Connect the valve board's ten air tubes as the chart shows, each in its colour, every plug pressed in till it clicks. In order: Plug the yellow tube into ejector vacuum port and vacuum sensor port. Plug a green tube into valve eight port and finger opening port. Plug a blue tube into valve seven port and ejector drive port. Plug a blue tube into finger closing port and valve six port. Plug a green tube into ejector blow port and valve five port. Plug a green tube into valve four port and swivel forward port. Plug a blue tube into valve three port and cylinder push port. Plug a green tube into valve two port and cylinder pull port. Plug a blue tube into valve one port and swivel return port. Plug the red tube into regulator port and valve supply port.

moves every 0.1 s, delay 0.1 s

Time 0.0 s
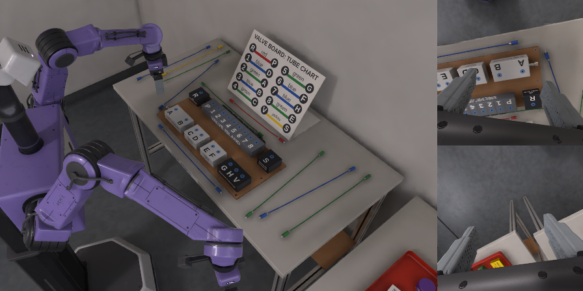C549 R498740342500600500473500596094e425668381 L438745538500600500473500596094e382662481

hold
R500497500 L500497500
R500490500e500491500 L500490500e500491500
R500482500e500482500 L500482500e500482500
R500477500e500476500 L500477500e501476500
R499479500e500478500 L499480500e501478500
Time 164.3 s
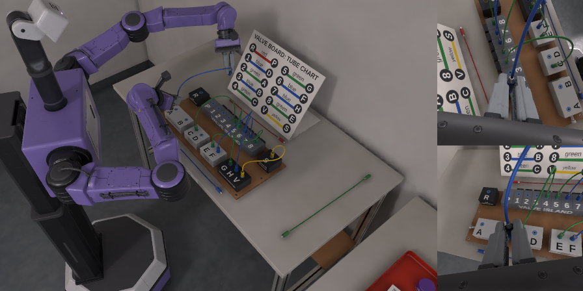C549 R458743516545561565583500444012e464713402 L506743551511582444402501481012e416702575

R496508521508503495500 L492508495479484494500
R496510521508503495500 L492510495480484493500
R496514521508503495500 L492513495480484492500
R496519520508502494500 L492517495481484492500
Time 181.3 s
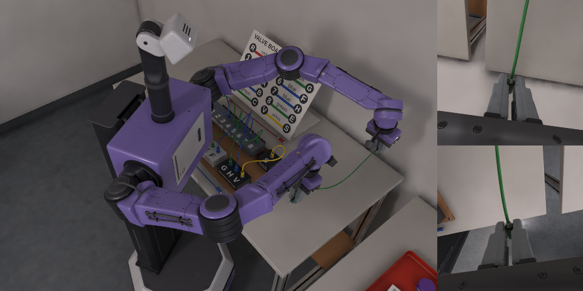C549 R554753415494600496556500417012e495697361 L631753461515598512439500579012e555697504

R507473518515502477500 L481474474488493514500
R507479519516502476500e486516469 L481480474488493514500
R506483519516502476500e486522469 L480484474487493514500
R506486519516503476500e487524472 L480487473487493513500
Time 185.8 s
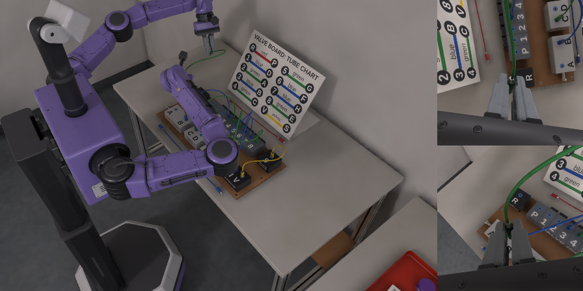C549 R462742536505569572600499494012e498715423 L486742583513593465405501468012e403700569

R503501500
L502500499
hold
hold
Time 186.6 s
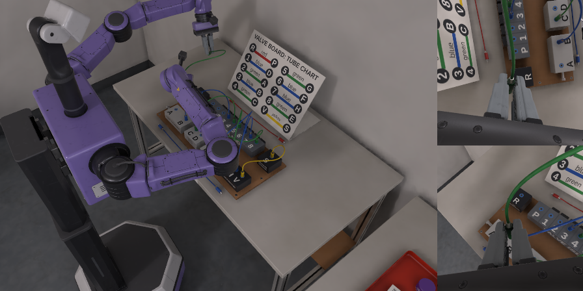C549 R463742536504569572600500494012e498715423 L487742583512593465405501468012e404700568

hold
hold
hold
L500500499499500500500 B500500500
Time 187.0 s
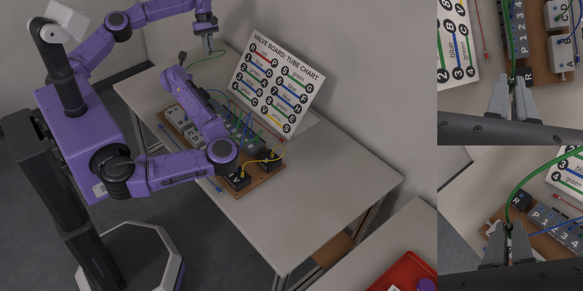C549 R462742536504569572600500494012e498715423 L487742583512593465405501468012e404700569

R497500502502502500500 L502500494496498498500
R493500504505504500500 L504500487491496497500
R487501507508507499500 L506501480486494494500
R484502509510508499500 L507502475482492493500
R482504511510510499500 L508503472479492491500
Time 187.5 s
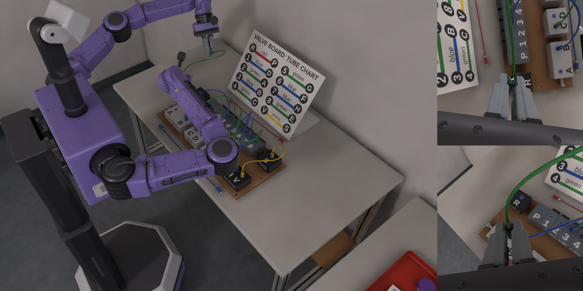C549 R461742538508566575600500490012e498716425 L488743579517589458406501465012e401702571

R482505511511510499500 L509504470478491490500
R481508511511511498500 L509506470477491490500
R481510511512511498500 L509509470477490489500
R481514511512511497500 L509513469478490488500
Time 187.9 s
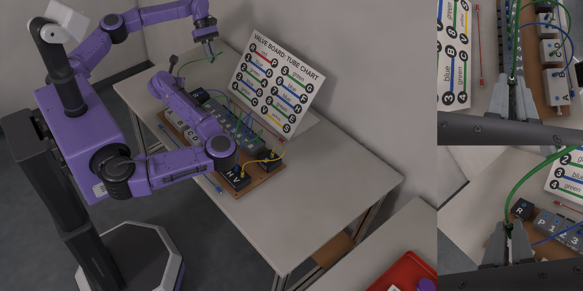C549 R455744541517558580598500480012e496717431 L491744571529576442410501457012e395708577

R481519511511510497500 L509518469478490488500
R481528511511510497500 L508526469479490487500
R482538511511510497500 L508536471479490487500
R484550509510509497500 L507550475482492489500
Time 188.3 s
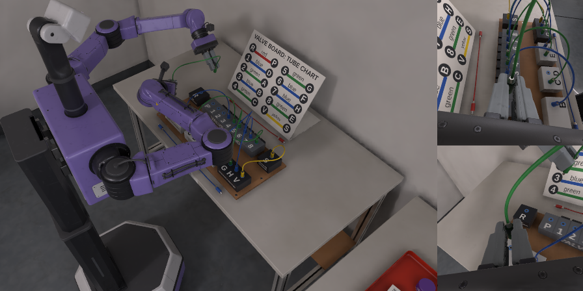C549 R450750544527548584595500469012e493721439 L493750562543558431415500448012e387719581

R488560508508507497500 L506560480486493491500
R492567507505505498500 L505568484490495493500
R496569509504503499500 L506570485493496495500
R500564513503502499500 L509565482495497496500
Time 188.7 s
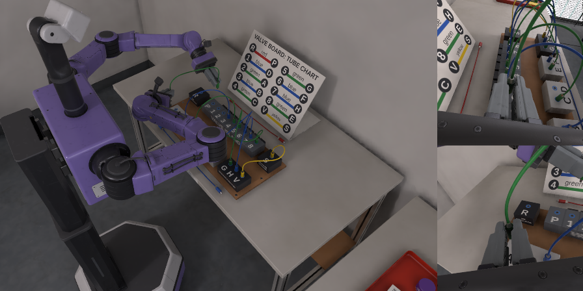C549 R447767547535540585593500462012e489730446 L495766556552543426418500442012e385732581

R503555517 L512557480
R506542520 L514543479
R507529520 L513530480499499499500
R506517515500500500500 L510518485
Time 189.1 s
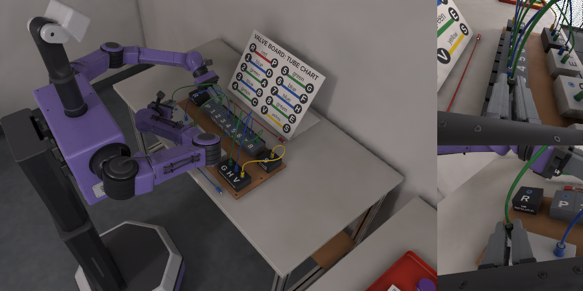C549 R447783552536538585592500461012e484739449 L498783550555539426420500441012e389740577

hold
hold
hold
hold
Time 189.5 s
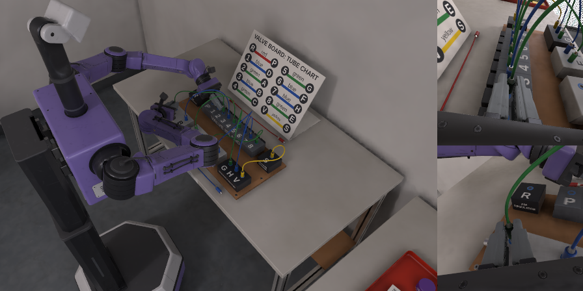C549 R449786555536538585592500461012e483740450 L500786547555538426420500440012e390742576

R500500500501500499500 L500499500
R499501501502501499500
R499503500 L500500501
R499504500 L500502501
R500506500501500500500 L500504500
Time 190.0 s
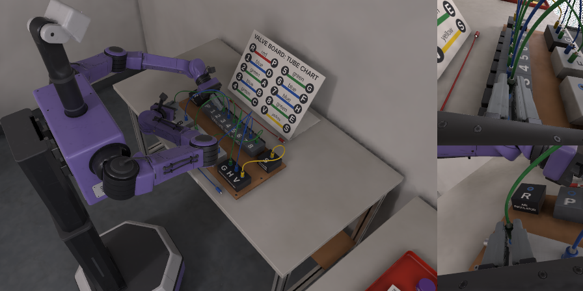C549 R448787555537537585592500460012e483741450 L500786548555538426420500440012e390742576

R500506500 L500506500
R500507500 L500507499
R500508500 L500508500
R500510500 L500511499
